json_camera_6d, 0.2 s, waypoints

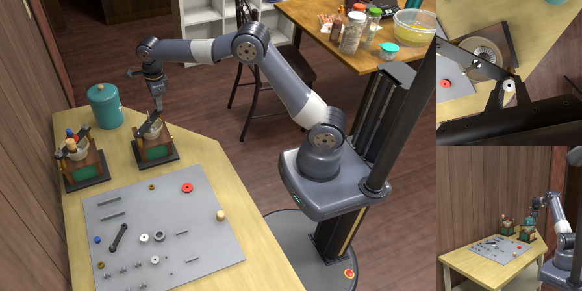R -219 -147 1265, 0 70 71, -37 -66 66, 22. Base. Camera 977, -1 -70 -71
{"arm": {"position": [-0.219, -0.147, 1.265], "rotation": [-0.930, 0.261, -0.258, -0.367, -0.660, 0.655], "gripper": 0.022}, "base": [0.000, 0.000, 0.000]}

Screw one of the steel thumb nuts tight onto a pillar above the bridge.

{"arm": {"position": [-0.219, -0.144, 1.269], "rotation": [-0.930, 0.262, -0.257, -0.367, -0.658, 0.657], "gripper": 0.000}, "base": [0.000, 0.000, 0.000]}
